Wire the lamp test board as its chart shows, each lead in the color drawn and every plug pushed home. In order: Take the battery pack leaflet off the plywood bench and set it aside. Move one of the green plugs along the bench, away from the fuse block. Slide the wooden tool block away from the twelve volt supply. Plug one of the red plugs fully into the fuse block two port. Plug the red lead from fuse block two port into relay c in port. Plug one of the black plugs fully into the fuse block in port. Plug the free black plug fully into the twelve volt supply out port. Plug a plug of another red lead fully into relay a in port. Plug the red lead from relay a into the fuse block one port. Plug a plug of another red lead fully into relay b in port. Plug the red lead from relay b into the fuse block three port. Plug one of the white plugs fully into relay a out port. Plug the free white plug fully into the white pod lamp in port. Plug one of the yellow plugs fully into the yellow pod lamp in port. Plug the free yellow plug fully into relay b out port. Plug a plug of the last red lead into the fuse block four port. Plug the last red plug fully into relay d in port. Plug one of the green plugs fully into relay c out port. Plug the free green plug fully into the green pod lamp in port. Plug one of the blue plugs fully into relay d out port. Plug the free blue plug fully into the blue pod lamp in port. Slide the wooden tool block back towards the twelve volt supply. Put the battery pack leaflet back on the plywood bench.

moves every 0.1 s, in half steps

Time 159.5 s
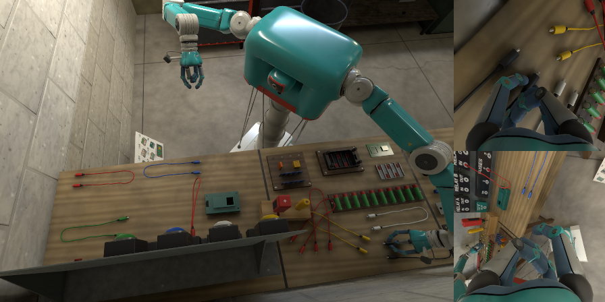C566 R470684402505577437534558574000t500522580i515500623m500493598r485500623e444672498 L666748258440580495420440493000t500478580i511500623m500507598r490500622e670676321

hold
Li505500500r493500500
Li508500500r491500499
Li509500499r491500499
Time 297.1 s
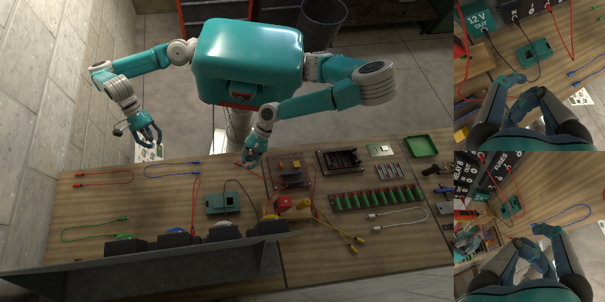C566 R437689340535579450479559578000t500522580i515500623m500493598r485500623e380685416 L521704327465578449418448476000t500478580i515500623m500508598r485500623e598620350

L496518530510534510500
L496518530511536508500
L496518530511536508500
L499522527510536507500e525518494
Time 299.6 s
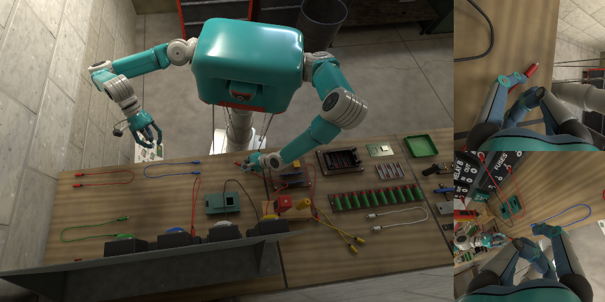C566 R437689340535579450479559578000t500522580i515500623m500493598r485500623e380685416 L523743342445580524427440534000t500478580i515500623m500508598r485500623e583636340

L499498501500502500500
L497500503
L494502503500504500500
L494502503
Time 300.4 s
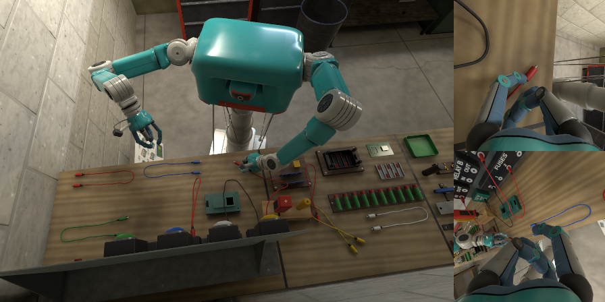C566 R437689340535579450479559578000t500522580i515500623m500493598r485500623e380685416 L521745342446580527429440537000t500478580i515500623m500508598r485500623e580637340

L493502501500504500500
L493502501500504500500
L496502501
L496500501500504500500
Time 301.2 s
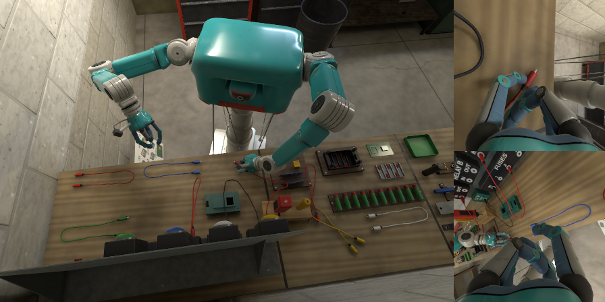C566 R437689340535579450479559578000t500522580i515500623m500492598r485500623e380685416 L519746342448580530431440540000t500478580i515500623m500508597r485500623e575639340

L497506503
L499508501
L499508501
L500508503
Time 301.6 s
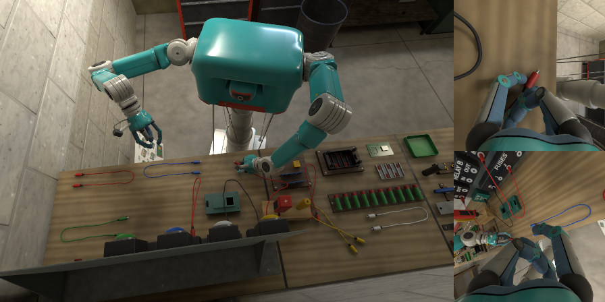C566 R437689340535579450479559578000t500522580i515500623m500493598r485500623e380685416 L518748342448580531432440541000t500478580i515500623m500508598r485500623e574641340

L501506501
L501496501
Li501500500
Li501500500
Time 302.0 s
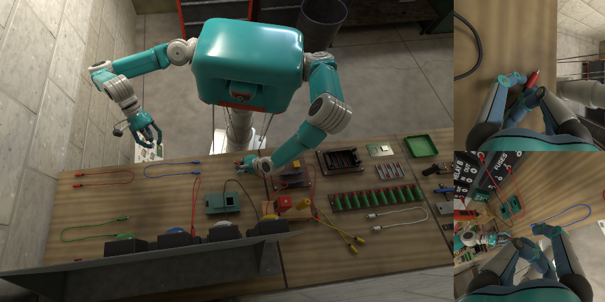C566 R437689340535579450479559578000t500522580i515500623m500493598r485500623e380685416 L518748342448580531431440541000t500478580i515500623m500508598r485500623e574641340

hold
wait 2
Li485500494r515500494
hold
Li485500494r515500494
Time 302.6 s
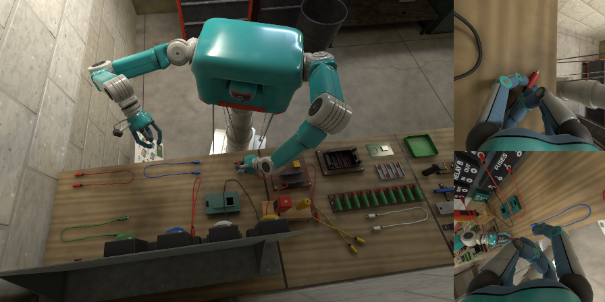C566 R437689340535579450479559578000t500522580i515500623m500493598r485500623e380685416 L518748342448580531431440541000t500478580i511500622m500508598r489500622e574641340

Li484500492r516500492
Lr516500491
hold
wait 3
L500478503500496500500
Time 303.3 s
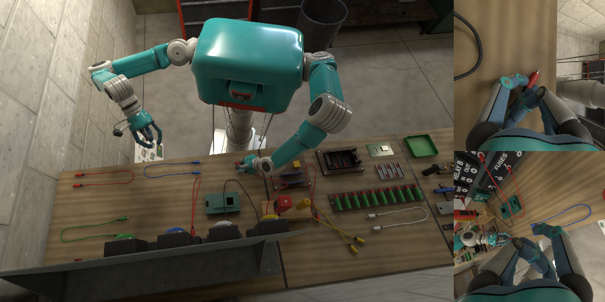C566 R437689340535579450479559578000t500522580i515500623m500492598r485500623e380685416 L518748342448580531431440541000t500478580i511500623m500508598r490500623e574641340

L499454501501492499500
L491438497503482500500
L483436495503474500500
L473448490503468500500
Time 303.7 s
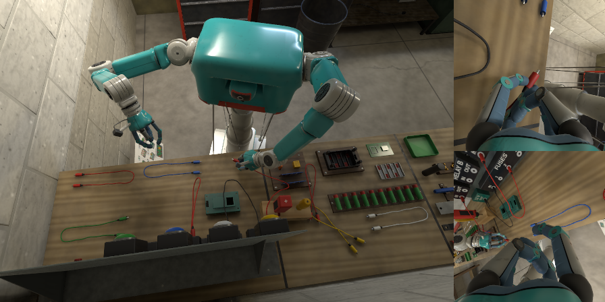C566 R437689340535579450479559578000t500522580i515500623m500493598r485500623e380685416 L515736341444579524426439529000t500478580i511500623m500508598r490500623e576631344

L467464488504464499500
L463474486504462499500
L462474485503464500500
L463474486503464500500
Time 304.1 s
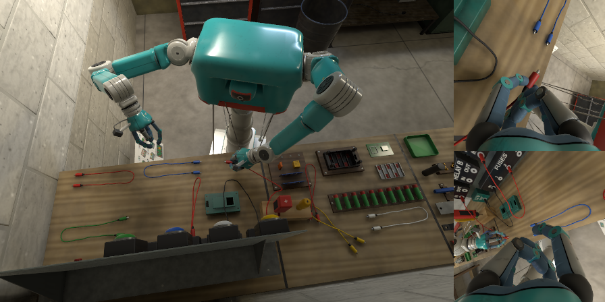C566 R437689340535579450479559578000t500522580i515500623m500493598r485500623e380685416 L508731338440579512421439509000t500478580i511500623m500508598r490500623e576627346

L463472486504462499500
L464474485504462499500
L464474485503464500500
L469478483503464500500
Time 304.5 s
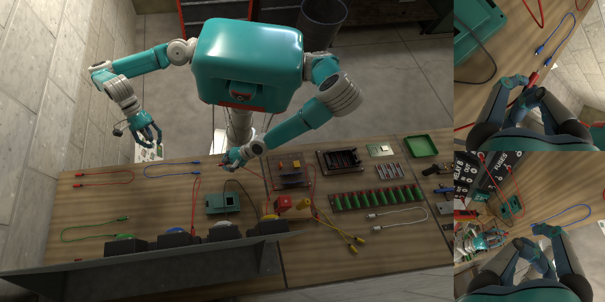C566 R437689340535579450479559578000t500522580i515500623m500493598r485500623e380685416 L500726335439579498422440485000t500478580i511500623m500508598r490500623e577627346

L473482482504464501500e536542468
L477486478503462503500
L480488475503462503500
L484490473503462503500
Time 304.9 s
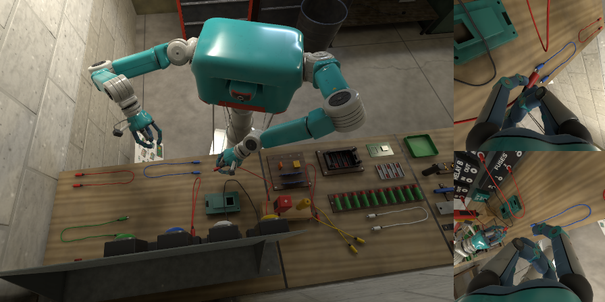C566 R437689340535579450479559578000t500522580i515500623m500493598r485500623e380685416 L495723329441579482431440459000t500478580i511500623m500508598r490500623e584637340

L484492473503464503500e494522492
L486494475503464503500
L486494475501464501500
L487494473501464501500
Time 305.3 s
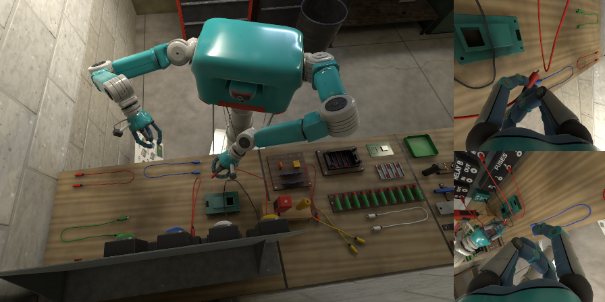C566 R437689340535579450479559578000t500522580i515500623m500492598r485500623e380685416 L492722322447579468446440442000t500478580i511500623m500508598r490500623e582641338

L486494475503464503500
L486494475503462503500e472510500
L486496475503462503500e469506503
L486494475503464503500e468506505
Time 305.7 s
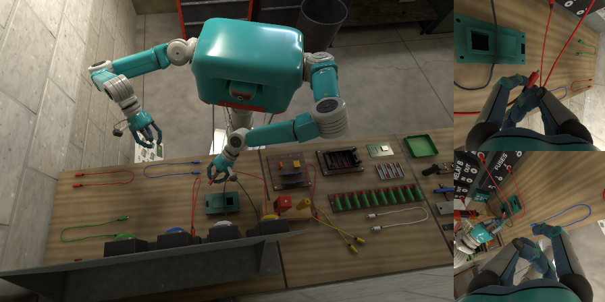C566 R437689340535579450479559578000t500522580i515500623m500493598r485500623e380685416 L489721316456578456466440428000t500478580i511500623m500508598r490500623e577644338

L487496473503464503500e468508505
L488498472500462503500
L488502469500462503500
L490506465503464503500
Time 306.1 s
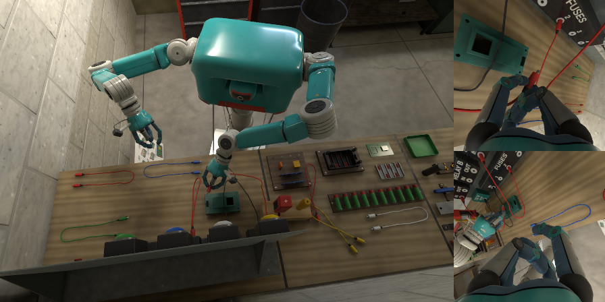C566 R437689340535579450479559578000t500522580i515500623m500493598r485500623e380685416 L487722309468578447488441420000t500478580i511500623m500508598r490500623e569646339

L492510462501464504500
L495514459500464503500
L497518458500466503500
L497518458501466504500
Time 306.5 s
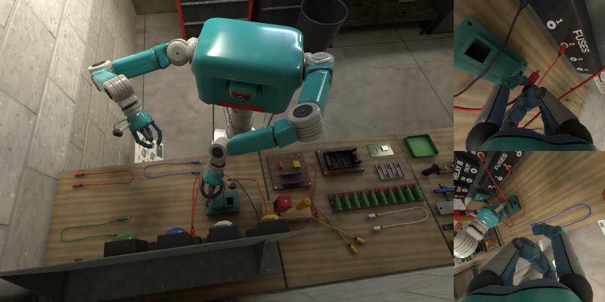C566 R437689340535579450479559578000t500522580i515500623m500493598r485500623e380685416 L486726300481578441511442419000t500478580i511500623m500508598r490500623e562652340

L497520455499466504500
L498528442499474504500e465542507
L501534431499482501500
L505528426500490500500
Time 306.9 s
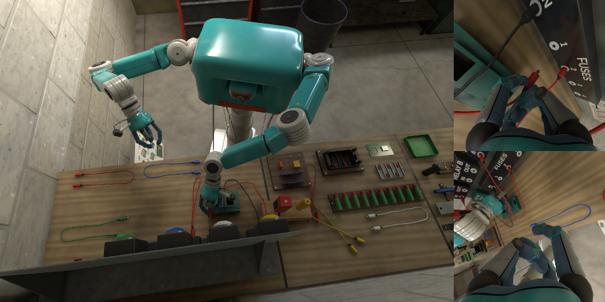C566 R437689340535579450479559578000t500522580i515500623m500493598r485500623e380685416 L486732287490578438526442423000t500478580i511500623m500508598r490500623e555662341

L505520432
L505508449
L505500466
L503496483
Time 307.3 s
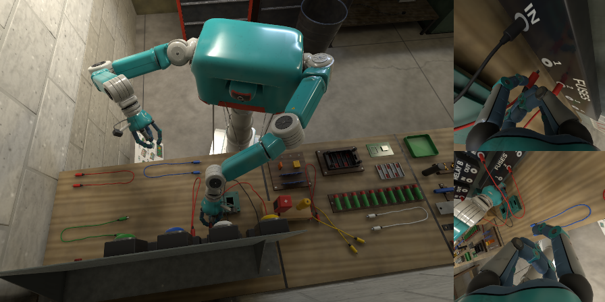C566 R437689340535579450479559578000t500522580i515500623m500492598r485500623e380685416 L487735277490578438527442423000t500478580i511500623m500508598r490500623e553670342

L501496493
hold
hold
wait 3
Li484500490
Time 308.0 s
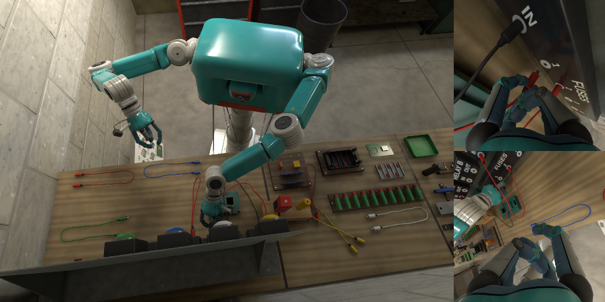C566 R437689340535579450479559578000t500522580i515500623m500493598r485500623e380685416 L487735276490578438527442423000t500478580i511500623m500508598r490500623e553670342

Li483500489
hold
Li484500490
hold
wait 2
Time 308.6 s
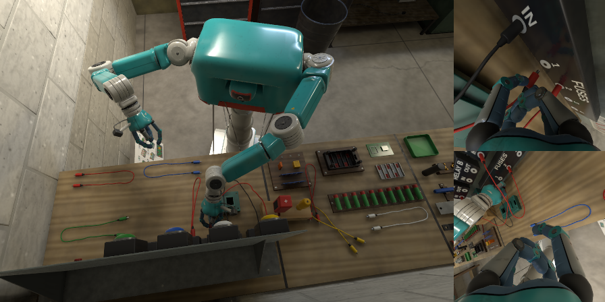C566 R437689340535579450479559578000t500522580i515500623m500493598r485500623e380685416 L487734276490578438527442423000t500478580i510500622m500508598r490500623e553670342

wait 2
L501496499500502500500
L501496493
L501494490500502500500
L501494493500504500500
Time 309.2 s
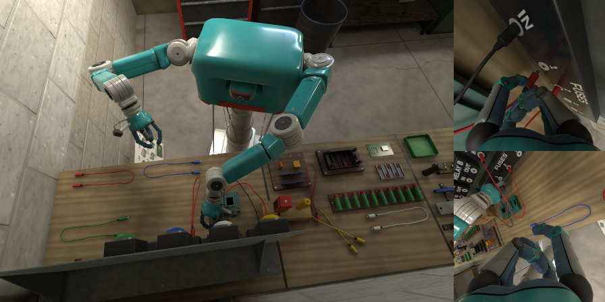C566 R437689340535579450479559578000t500522580i515500623m500493598r485500623e380685416 L487734274490578438526442422000t500478580i510500622m500508598r490500623e553671342

L501494493
L501496493501502501500
L500496494
L501496493
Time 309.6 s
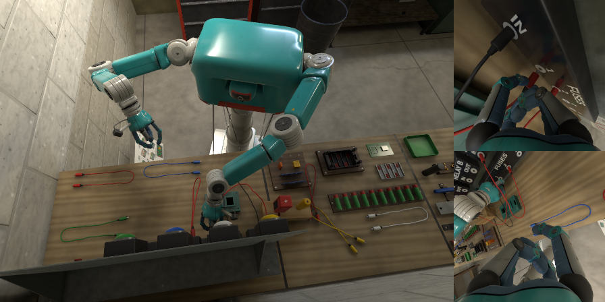C566 R437689340535579450479559578000t500522580i515500623m500493598r485500623e380685416 L487734272488578439525443422000t500478580i510500622m500508598r490500623e553672342

hold
hold
hold
L501496499
L501496496
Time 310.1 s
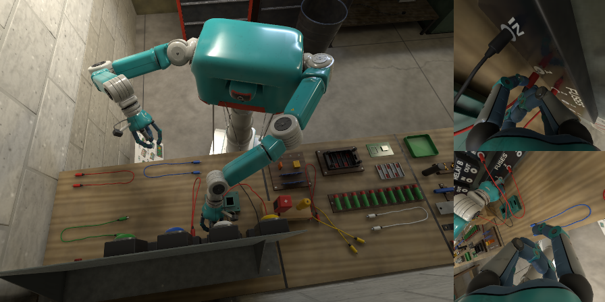C566 R437689340535579450479559578000t500522580i515500623m500493598r485500623e380685416 L487734272488578439524443422000t500478580i510500622m500508598r490500623e552672342

hold
hold
hold
hold
L501498499
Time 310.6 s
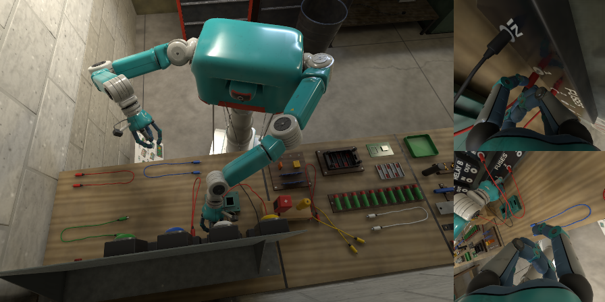C566 R437689340535579450479559578000t500522580i515500623m500493598r485500623e380685416 L487734271488578439524443422000t500478580i510500622m500508598r490500623e552673342

L503498497497500503500
L504498496499500507500
L506498494497500517500
L506500494496500527500
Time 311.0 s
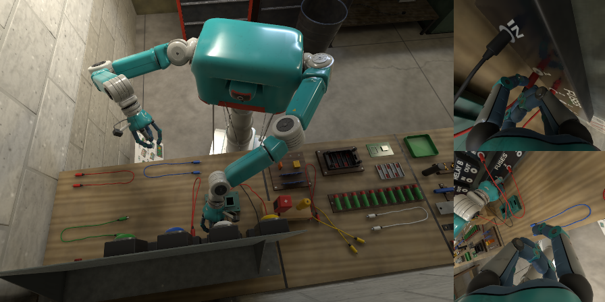C566 R437689341535579450479559578000t500522580i515500623m500493598r485500623e380685416 L488734271483577438528444422000t500478580i510500622m500508598r490500623e555672341

L508500494496500533500
L508500494496500530500
L506498494499500507500
L501496493503498480500
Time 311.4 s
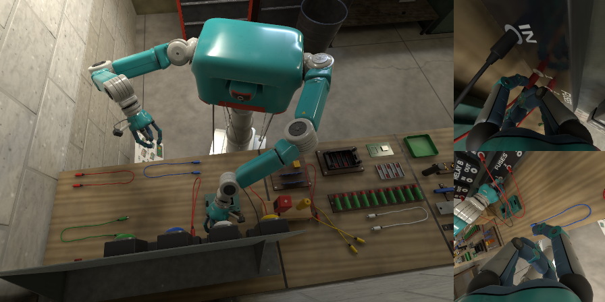C566 R437689341535579450479559578000t500522580i515500623m500492598r485500623e380685416 L488734270471572437536447423000t500478580i510500622m500508598r490500622e563670337

L497494492504498465500
L497494492504500465500
L500496494503500477500
hold
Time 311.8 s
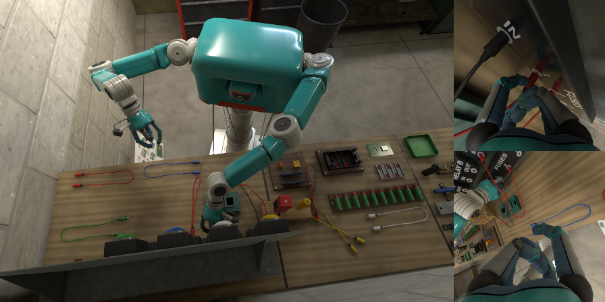C566 R437689341535579450479559578000t500522580i515500623m500493598r485500623e380685416 L487734270487578439525443421000t500478580i511500622m500508598r490500622e552673342

hold
hold
Li509500499r491500499
hold
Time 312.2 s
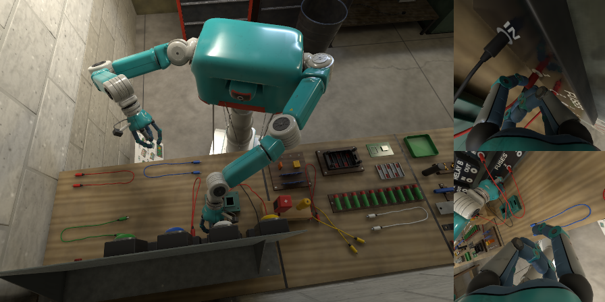C566 R437689341535579450479559578000t500522580i515500623m500492598r485500623e380685416 L488734270488578439524443421000t500478580i513500621m500508597r488500621e551674343

Li509500499r491500499
Li507500501r493500501
L500496503i501500502r499500502
Li498500502r502500502
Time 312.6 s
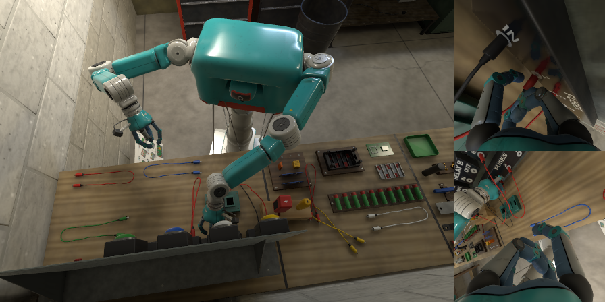C566 R437689340535579450479559578000t500522580i515500623m500493598r485500623e380685416 L488734269488578439524443422000t500478580i520500622m500508598r480500623e551674343

hold
hold
Li498500500
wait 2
L499498510499500499500
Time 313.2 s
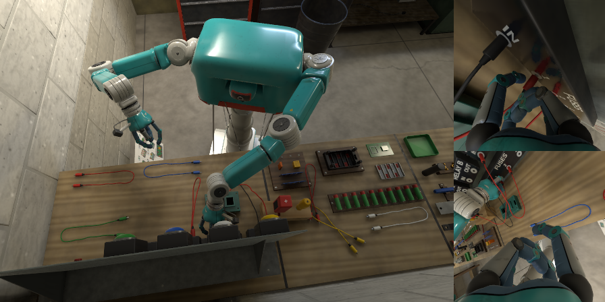C566 R437689340535579450479559578000t500522580i515500623m500493598r485500623e380685416 L488734269488578439524443422000t500478580i517500623m500508598r483500623e552674343

L497500517497498500500
L497500517497498500500
L497500514
L499500507499500499500
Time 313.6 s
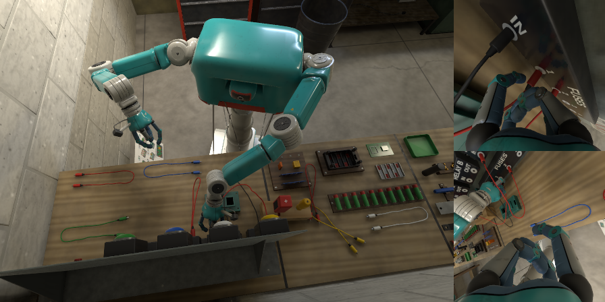C566 R437689340535579450479559578000t500522580i515500623m500493598r485500623e380685416 L487734272488577438525442423000t500478580i517500623m500508598r483500623e552672342

L500498503
hold
hold
Li486500495r514500496
Li482500490r519500490
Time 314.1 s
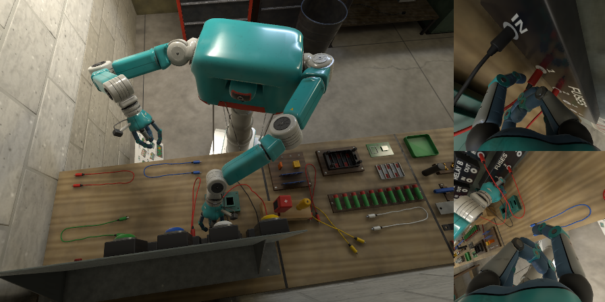C566 R437689340535579450479559578000t500522580i515500623m500493598r485500623e380685416 L487735272489577437525441423000t500478580i514500622m500508598r485500623e552672342

Li482500489r518500489
Li483500488r518500488
Li483500488r517500488
hold
hold
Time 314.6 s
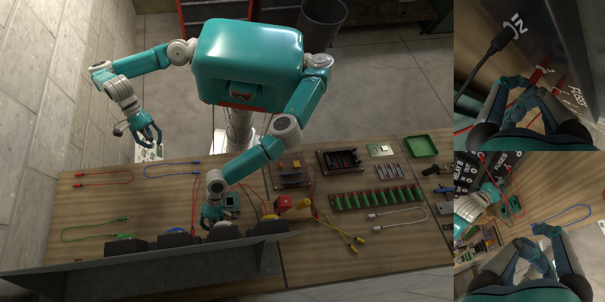C566 R437689340535579450479559578000t500522580i515500623m500493598r485500623e380685416 L487735272489577438524441423000t500478580i509500620m500508598r491500620e552672342

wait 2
L500496500
L500496497500500503500
L501498493500500508500
L504498490499500516500
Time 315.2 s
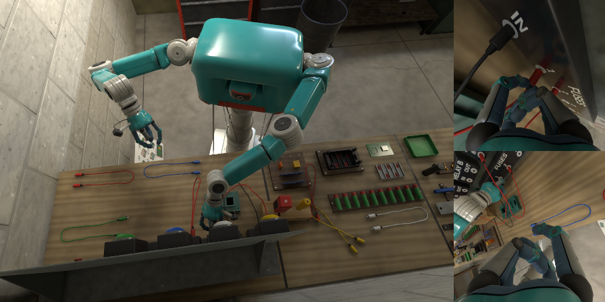C566 R437689341535579450479559578000t500522580i515500623m500492598r485500623e380685416 L487735272486577438527443423000t500478580i509500620m500508597r491500620e553672342

L507498490496500524500
L510496487495500528500
L508498489495498528500e538488484
L508498491497498525500e530490487
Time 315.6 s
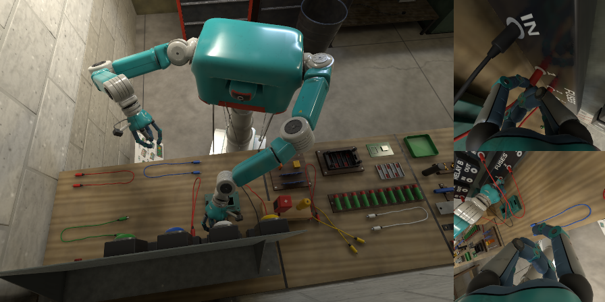C566 R437689341535579450479559578000t500522580i515500623m500493598r485500623e380685416 L487735271471571436538447424000t500478580i509500620m500508598r491500620e560670338

L507496493499500516500
hold
L504498493499498501500
hold
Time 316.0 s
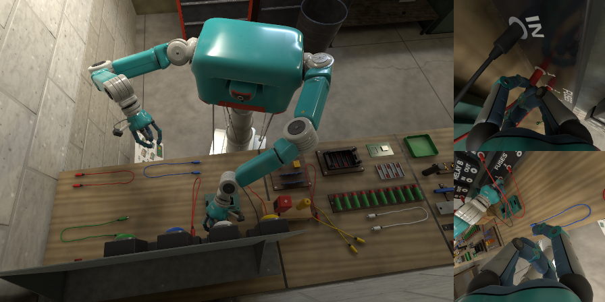C566 R437689341535579450479559578000t500522580i515500623m500493598r485500623e380685416 L487735271468570436540448424000t500478580i509500620m500508598r491500620e563669337

hold
L506496489499500493500
L505496486500500486500
L507494484501498482500
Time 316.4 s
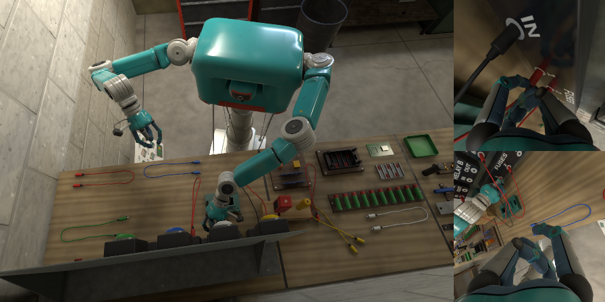C566 R437689341535579450479559578000t500522580i515500623m500493598r485500623e380685416 L487735271472572436536447424000t500478580i509500620m500508598r491500620e561670338

L505494483501498479500
L507494482500498477500
L507494482500498477500
L508496480501498479500
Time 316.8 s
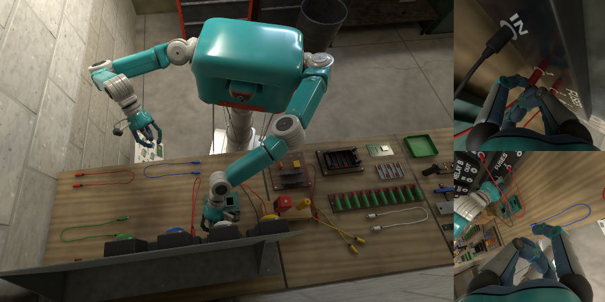C566 R437689341535579450479559578000t500522580i515500623m500493598r485500623e380685416 L487735271484577438528443422000t500478580i509500620m500508598r492500619e554672341

L510496481501498484500
L510494481499498496500
L511496483496498504500
L508494489
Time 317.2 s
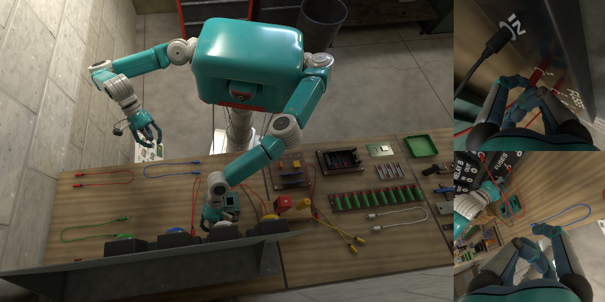C566 R437689341535579450479559578000t500522580i515500623m500492598r485500623e380685416 L487735271485577438527443422000t500478580i509500619m500508597r492500619e552673342

L506494494
hold
hold
hold
Li509500499r491500499
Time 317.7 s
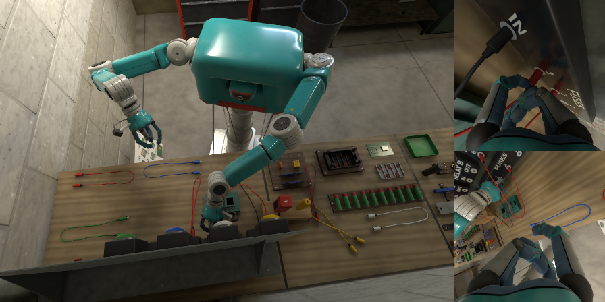C566 R437689341535579450479559578000t500522580i515500623m500493598r485500623e380685416 L487735271485577438527443423000t500478580i509500619m500508598r492500619e552672342

hold
Li509500499r491500499
L501496499i510500499r491500498
Li503500502r496500502
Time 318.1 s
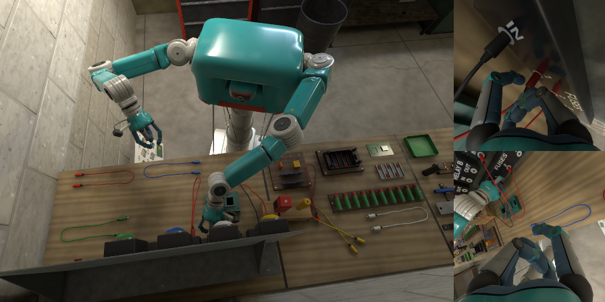C566 R437689340535579450479559578000t500522580i515500623m500493598r485500623e380685416 L488735270486577437527442423000t500478580i518500618m500508598r483500617e553672342

Li497500503r502500503
L500498503i493500502r507500502
Li495500502r506500502
Li498500503r502500503
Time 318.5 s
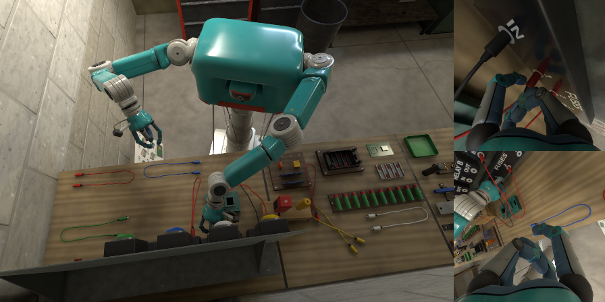C566 R437689340535579450479559578000t500522580i515500623m500493598r485500623e380685416 L487735270486577437527442423000t500478580i515500621m500508598r486500621e552672342

hold
hold
hold
L502482518
L503466537
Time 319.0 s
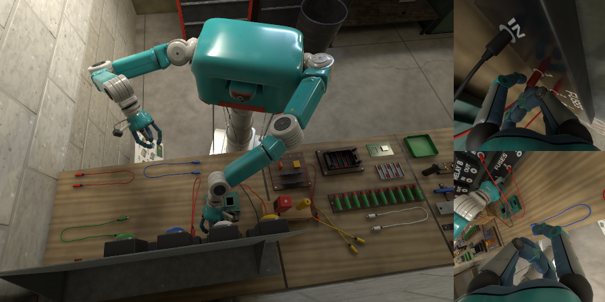C566 R437689340535579450479559578000t500522580i515500623m500493598r485500623e380685416 L487734271486577437527442423000t500478580i515500623m500508598r485500623e553671342

L509448554
L509440568
L508432575501500499500
L509432579
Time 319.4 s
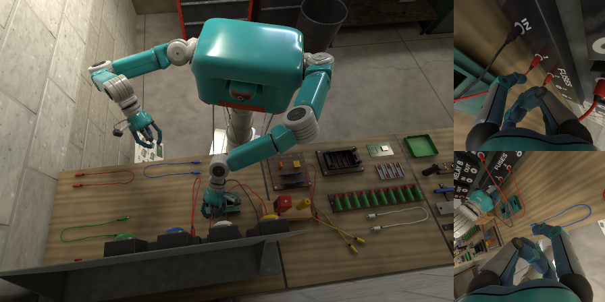C566 R437689340535579450479559578000t500522580i515500623m500492598r485500623e380685416 L489722285486576437527442423000t500478580i515500623m500508598r485500623e560654340

L524434579501502496500e528420511
L538436576501504493500
L556444569501504490500
L570454563503504489500
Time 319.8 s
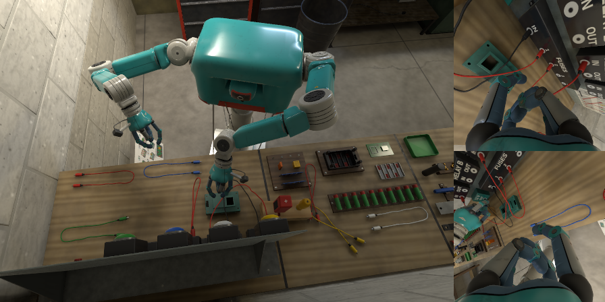C566 R437689340536579450479559578000t500522580i515500623m500493598r485500623e380685416 L497709301488577438523441423000t500478580i515500623m500508598r485500623e569638343

L580462556503506489500
L585466550501506487500
L590470548501506487500e568452519
L592476546501506487500e570458520
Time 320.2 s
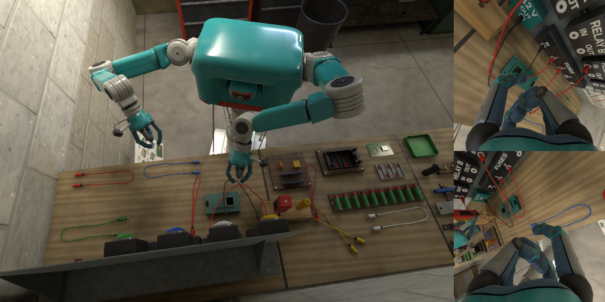C566 R437689340536579450479559578000t500522580i515500623m500492598r485500623e380685416 L515702312492579439514440421000t500478580i515500623m500508597r485500623e583627346

L595484540503506489500e577468519
L598496531501508490500e582480516
L601506523500508492500e586492515
L602516519501506493500e589504514
